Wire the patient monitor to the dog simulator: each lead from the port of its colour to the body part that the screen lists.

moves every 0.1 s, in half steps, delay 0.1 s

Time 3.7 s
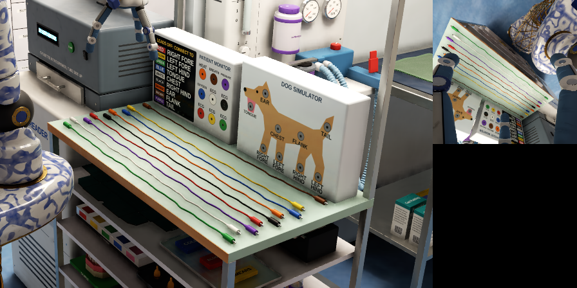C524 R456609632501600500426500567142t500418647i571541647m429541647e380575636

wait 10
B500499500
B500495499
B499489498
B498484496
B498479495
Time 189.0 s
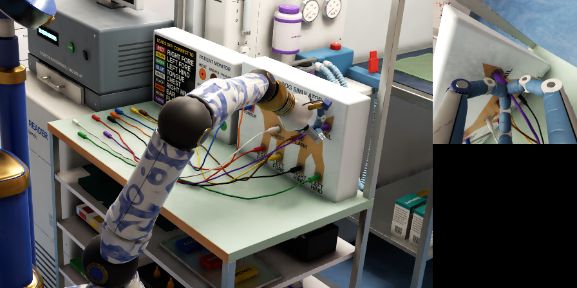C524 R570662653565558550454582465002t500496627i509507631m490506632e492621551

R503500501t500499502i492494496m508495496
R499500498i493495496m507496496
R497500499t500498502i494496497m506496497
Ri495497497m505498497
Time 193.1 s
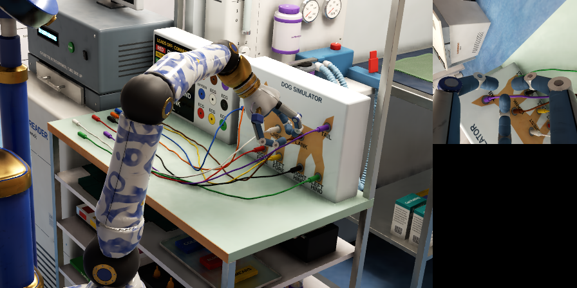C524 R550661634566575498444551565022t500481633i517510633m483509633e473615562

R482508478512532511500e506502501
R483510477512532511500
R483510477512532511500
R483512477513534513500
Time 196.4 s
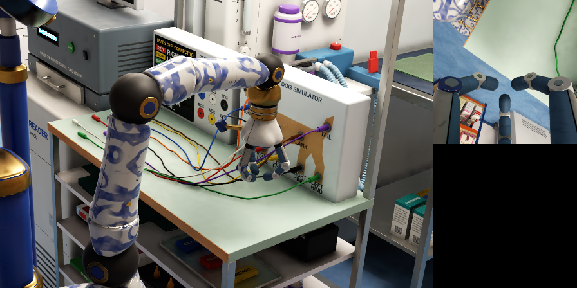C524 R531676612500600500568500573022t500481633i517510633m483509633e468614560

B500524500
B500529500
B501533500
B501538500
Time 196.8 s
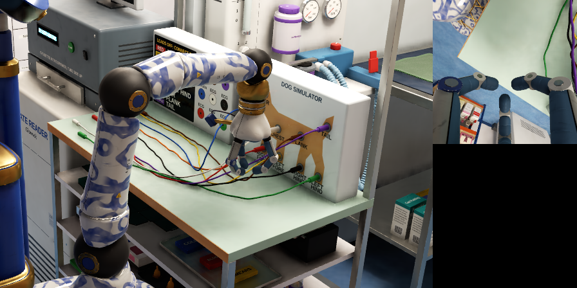C524 R524676620500600500568500573022t500481633i517510633m483509633e462614569

B500542500
B500545500
B500548500
B501551500
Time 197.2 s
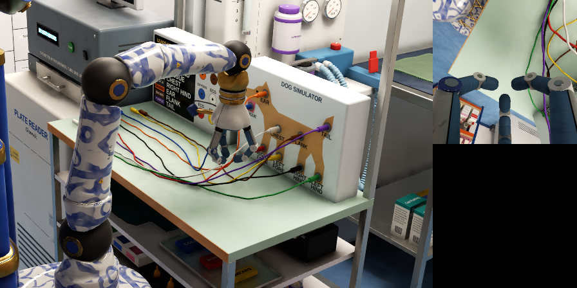C524 R513676635500600500568500573022t500481633i517510633m483509633e451614583

B501553500
B500554500
B500555500
B501556501
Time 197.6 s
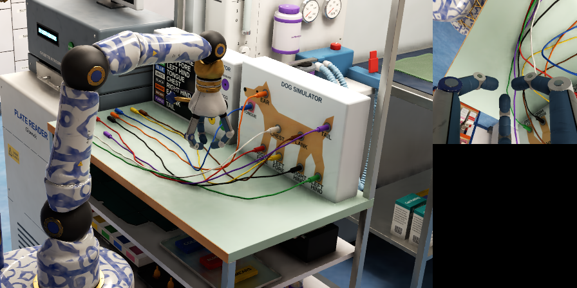C524 R500676654500600500568500573022t500481633i517510633m483509633e437614602

B501557501
B500556500
B500554500
B501553500
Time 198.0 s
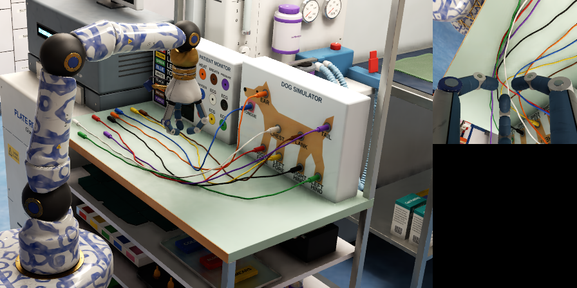C524 R484676674500600500568500574022t500481633i517510633m483509633e422614622

B501551500
B500548500
B500545500
B501542500
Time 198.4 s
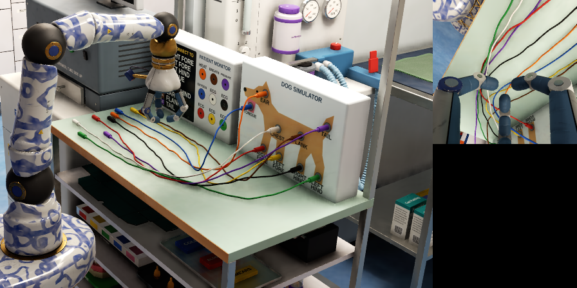C524 R471676692500600500568500574022t500481633i517510633m483509633e408614641

B501538500
B500534500
B500529500
B500524500
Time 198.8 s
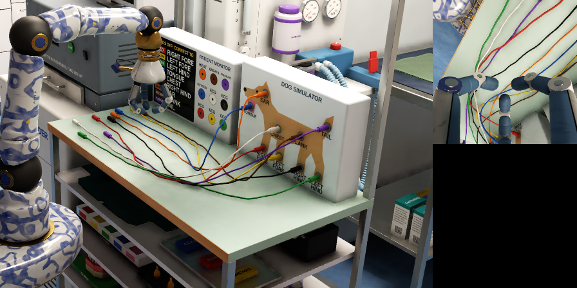C524 R460676706500600500568500574022t500481633i517510633m483509633e398614654

B500519500
B500514500
B500508500
hold
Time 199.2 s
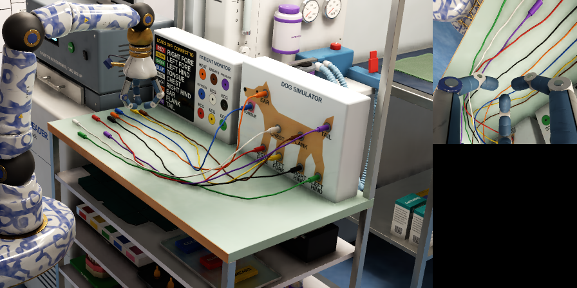C524 R455676713500600500568500574022t500481633i517510633m483509633e392614661

hold
hold
hold
R490502504504496502500
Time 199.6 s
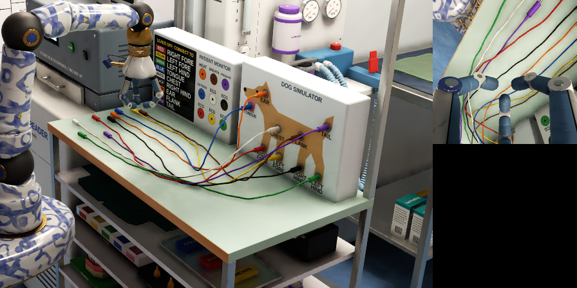C524 R455676714500600500568500574022t500481633i517510633m483509633e392614662

R478506507508492505500
R462510512514486508500
R451516516519480512500
R439522519520476513500
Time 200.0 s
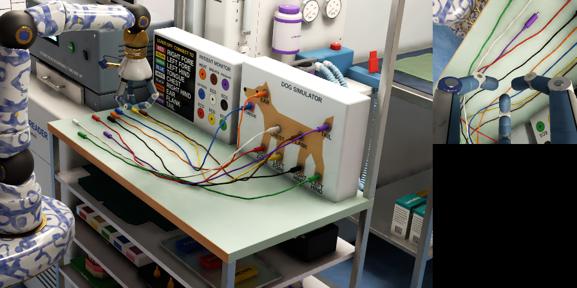C524 R450678716496600506563498578022t500481633i517510633m483510633e386614664

R429526523523476514500
R422532525524476516500e449504513
R420540527524474516500
R426546525524474516500e469504510
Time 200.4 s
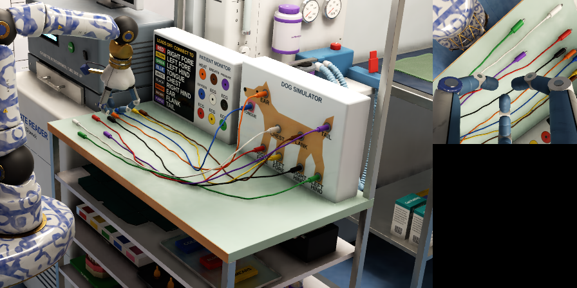C524 R434684721484596521548489587022t500481633i517510633m483510633e373615669

R436550521521476515500e485502507
R451550516520480513500
R467546511516482511500
R480538506509488506500
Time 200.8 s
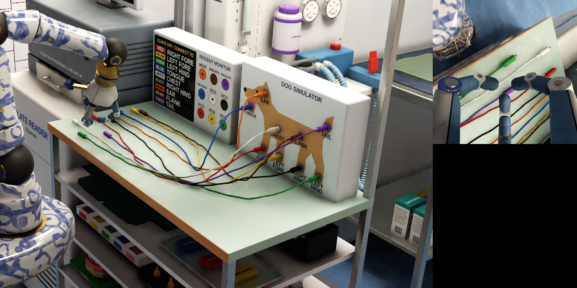C524 R419694727469589533534478592022t500481633i517510633m483510633e370615670

R491528501504496502500
R497514499
hold
hold
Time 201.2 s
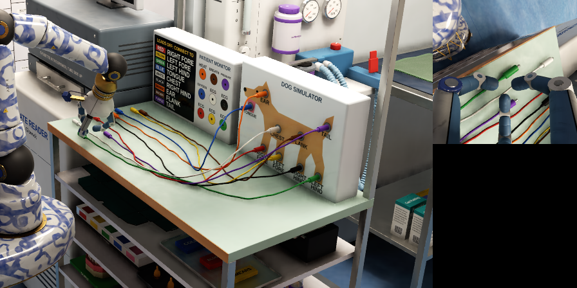C524 R417701728465587535529475592022t500481633i517510633m483510633e374614668

R493502507500498500500
R485510514502498499500
R482524516502498496500
R485534514504496495500
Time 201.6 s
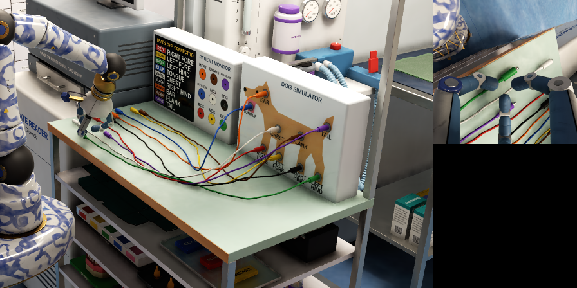C524 R415702729464587535529474592022t500481633i517510633m483510633e373614669

R492532510504496495500
R498522504
R497512499
Rt500503501i497498500m503498500
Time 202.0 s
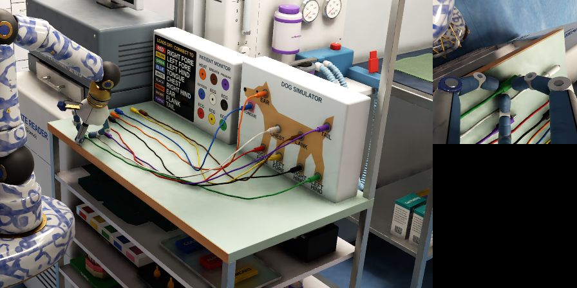C524 R413708731466587536526472592022t500482632i517510633m483510633e375614668

R500506500t500505501i495497500m504497500
R503506501m504497500
R503508501t500504500i496497500m504497500
R502508499t500503500i496497501m504497500
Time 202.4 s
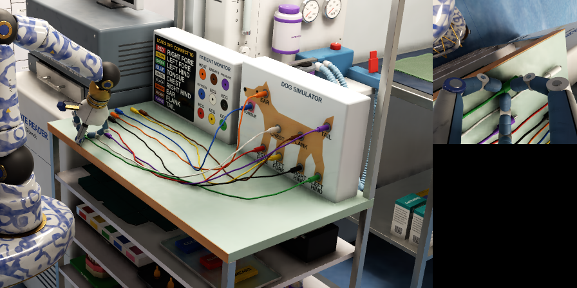C524 R413708731466587536526472592015t500486633i514509632m487508633e375614668

hold
Rt500502500m500499499
R500508500t500500499
hold
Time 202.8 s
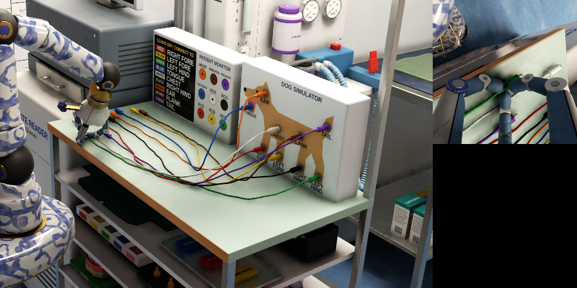C524 R413708731466587537526471592010t500488633i512508631m489507634e375614668

R502506499i497498502
R502504499t500505497i496497498m506496496
R500502500t500513491i486491489m516491486
R500498500t500520485i479487480m524486476
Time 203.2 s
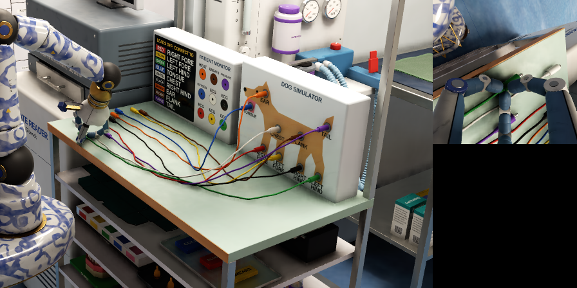C524 R413708731466587537526471592009t500488632i511507630m489506632e375614668

R500492500t500520484m524486476
R500486500t500515489i487492490m519487482e492500498
R500482500t500512492i491494494m515489487e487500499
R500478500t500508495i495496498m511491492e482502502
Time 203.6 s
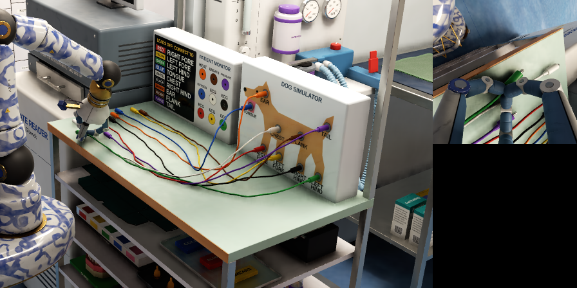C524 R413707731467587536526471592000t500492631i505504626m493507631e374614668

R500478500t500507496i497497499m508493493e483502503
R500480500t500505497i499499500m506494495e488502503
R500488500t500504497i500500501m505495496
Rt500504498i501500502m503496497
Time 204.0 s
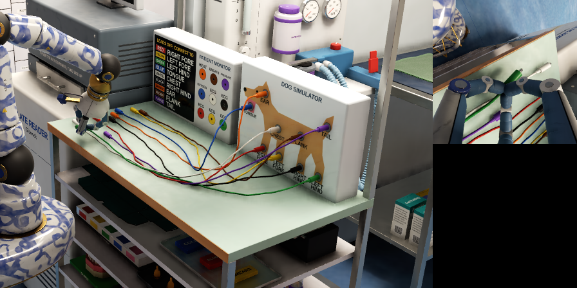C524 R413702731467587536526472592001t500492632i506504628m493507632e370615669

Rt500503499i502501503m502496498
Ri502501502m502497498
R500498500
R500492500502504499500m502497498
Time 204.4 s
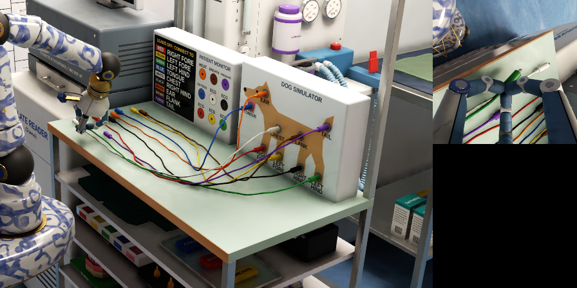C524 R413702731467587536526472592002t500492633i507504630m492507633e370615669

R502482499503512501500i502501501
R502472499503522501500t500502499i502501502
R506464499504530500500m501497499
R516456495504534500500
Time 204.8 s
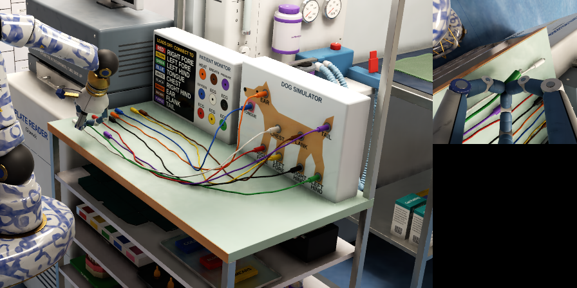C524 R414698731470586540534470589003t500492633i508505630m492507633e364616671

R526450493506534501500e456518528
R540452489506534501500e476514529
R555456487506536501500e495506522
R565464483506536501500e508504528
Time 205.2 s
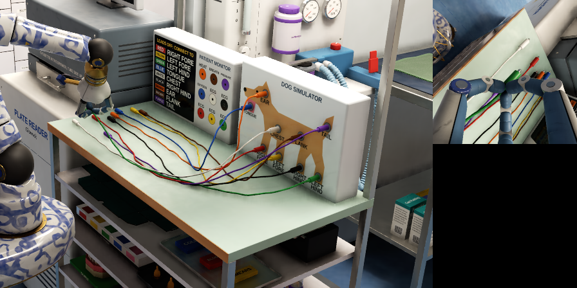C524 R420687730482585550556467576004t500491634i509505631m491507634e354620676

R568474481506536501500e516504530
R571482482504536500500
R575488481504536500500
R575496481504536500500
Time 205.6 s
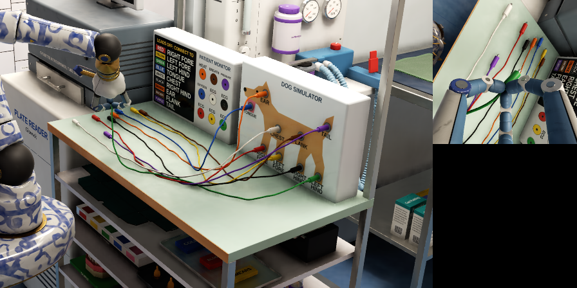C524 R435681726496583556575466556004t500491634i509505631m491507634e357621682

R575500481504536500500
R574504482504536500500
R575510484504536500500e534490490
R574514487504536500500e535490485
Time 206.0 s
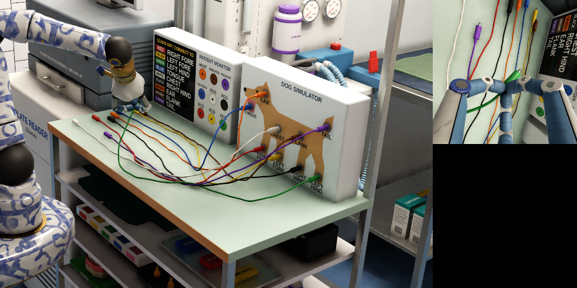C524 R453681722511581558588465533004t500491634i509505631m491507634e365619682

R573516488504536500500e536492487
R575520491504536500500e538492486
R574526494503536498500e542490481
R572530498503536498500e546490471
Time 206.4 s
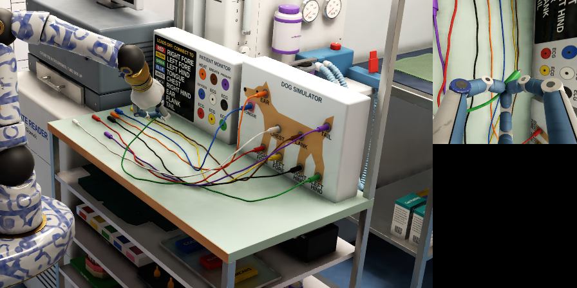C524 R470684719526579556593465507004t500491634i509505631m491507634e374616678

R569532504504536500500e554492462
R563528510504534500500e549498476
R556524514503530498500e534506524
R552526519503532498500e521516564
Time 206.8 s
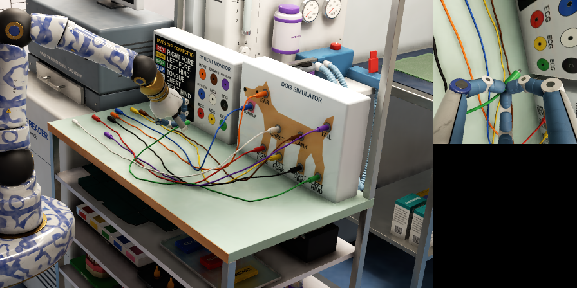C524 R485690719539577550592466480004t500491634i509505631m491507634e386615671

R552528522504534500500e515522580
R545524524504532500500e511526578
R536518524502528499500e508526566
R527512521502520499500e505520549
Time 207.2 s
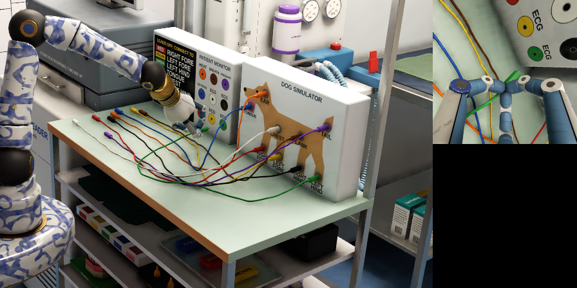C524 R497696723550576541584467457004t500491634i509505631m491507634e390619687

R520506516502510499500
R513504509
hold
R501500502
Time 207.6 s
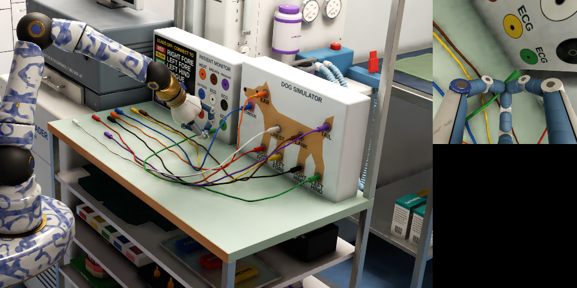C524 R502697727554576537580468449004t500491634i509505631m491507634e392623695

hold
R500500500499502498500
hold
R500500500500500500500
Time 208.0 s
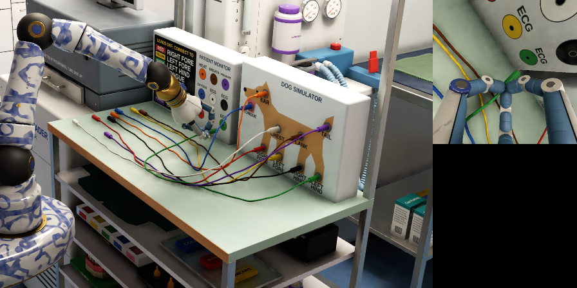C524 R502698727555575536579467449004t500491634i509505631m491507634e392623695

R501498502
R501494506500498500500
R502492511500496500500
R506492513500494500500
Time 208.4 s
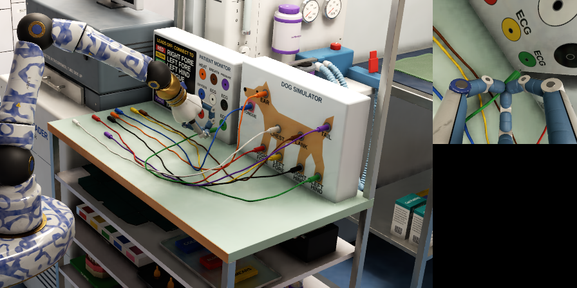C524 R502697728554575537580467450004t500491634i509505631m491507634e392623695

R507492512500494500500
R507492512501494502500
R506496510
R507498507
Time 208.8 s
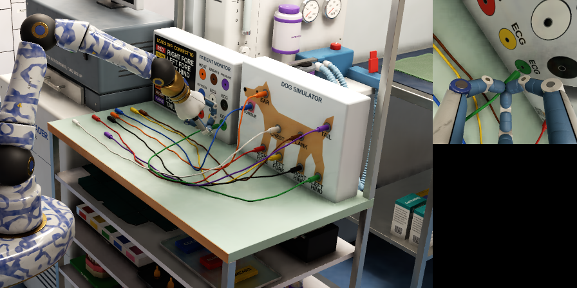C524 R504695731552576539582467453004t500491634i509505631m491507634e394624696

R508498505
R508498505
R507500503
R506500501
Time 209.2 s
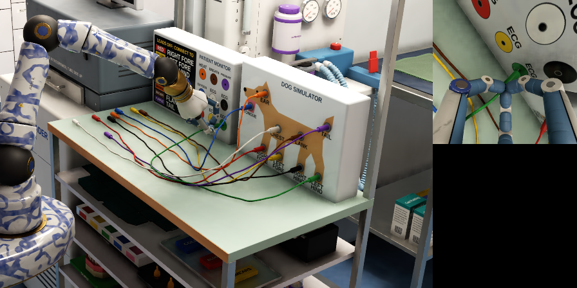C524 R505695732552576539582468453004t500491634i509505631m491506634e395625697

R505502504
R503504505
R503502505
R503498505
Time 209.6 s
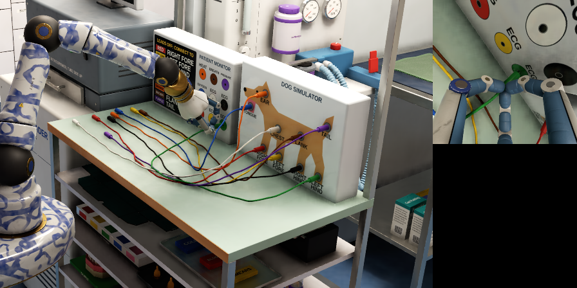C524 R505695732552576539582468453004t500491634i508505631m490506634e396625698

R503496505
R507498503
hold
hold
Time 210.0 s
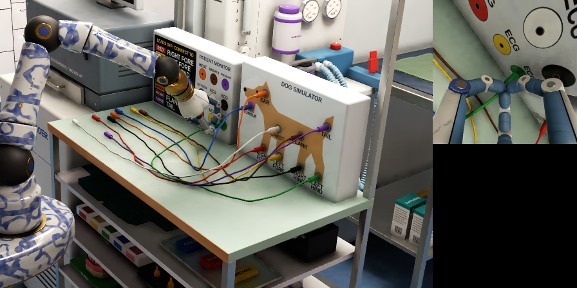C524 R506695733552576539582468453005t500491634i509506632m490506634e396625698

hold
R501500502t500502498
R500500500501500497500t500500498i501500500m501499498
R500502500502500496500t500498499m500500499
R500502500506500494500t500497499i501501501m499501499
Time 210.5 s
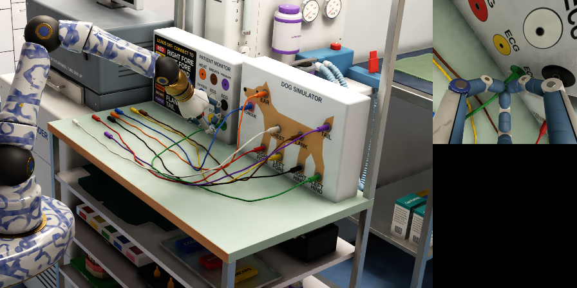C524 R506695733553575539582467453006t500490634i509506632m490506634e395625698

R499504498509498487500
R498506497511498484500
R498506497513500483500e503482460
R498508497513500483500
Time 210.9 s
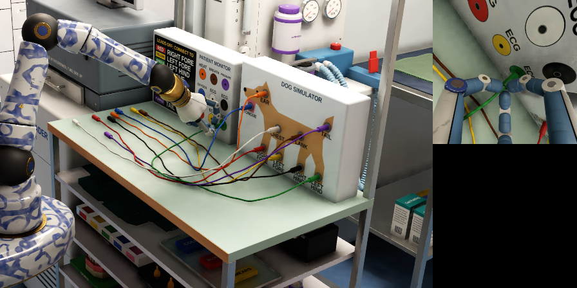C524 R506696733559568545579463452009t500488633i510506633m489506633e395622692

R496506498509498487500
R499504498505498492500
R500502500502500496500
hold
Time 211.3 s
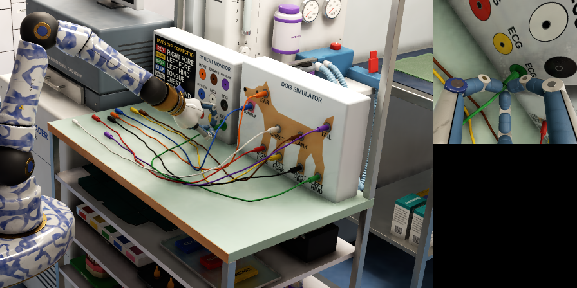C524 R506696733565558549576459449009t500487633i510507633m489506633e396620687

Ri501500500
Rt500503500i498498500m502499500
Rt500505500i496497500m504497500
Rt500505500
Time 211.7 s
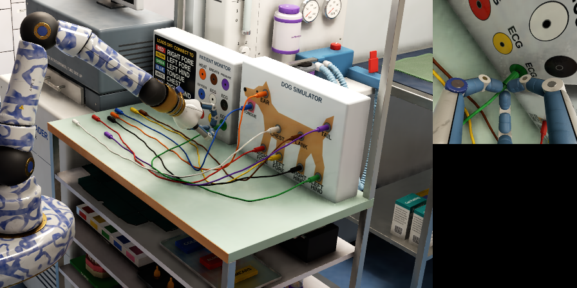C524 R506696733565557549575459449008t500489633i510506633m490506633e396620687

Rt500501499i499499499m501500499
Rt500504496i495497495m506497495
Rt500508493i490494491m511494490
Rt500511492i487492489m514492488
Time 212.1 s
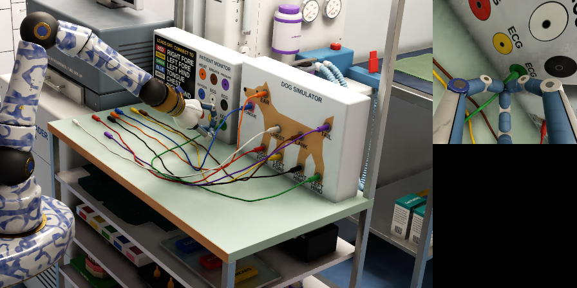C524 R506696733565557549575459449005t500490633i508505632m490506633e396620687

Rt500509494i491495494m511493491
Rt500507495i494496496m509494493
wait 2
R504500502t500508495m510493492
R507498503t500507495m510494493
R508498505t500508494i493496495m511493491
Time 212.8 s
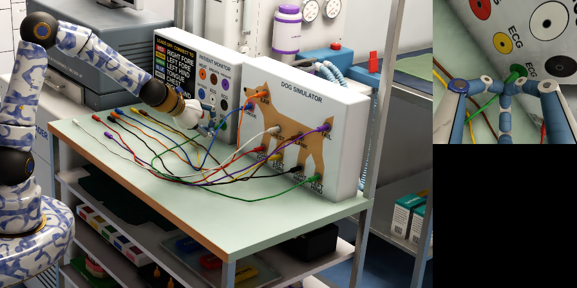C524 R506696732565558549575459449001t500491632i505503630m491506632e396620687

R509498506t500509494i492495494m512492491
R511500507t500510493i491494493m514492489
R513500509
R514498510
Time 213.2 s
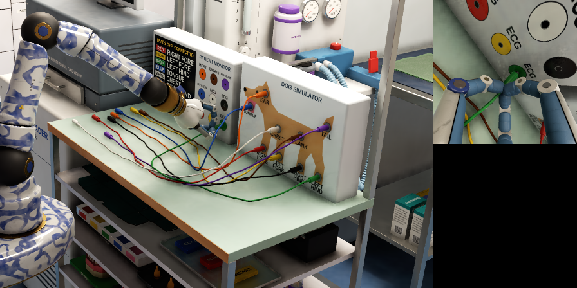C524 R507696733565558549575459449001t500490633i504503629m490505633e397621688

R516498511
R518500514
R522500517502500499500
hold
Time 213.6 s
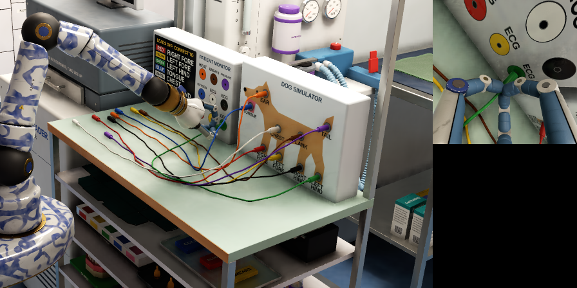C524 R507696733565558549575459449001t500489632i504502628m490504632e397621689

Ri492496495m514493491
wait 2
R515504512
hold
R516500514
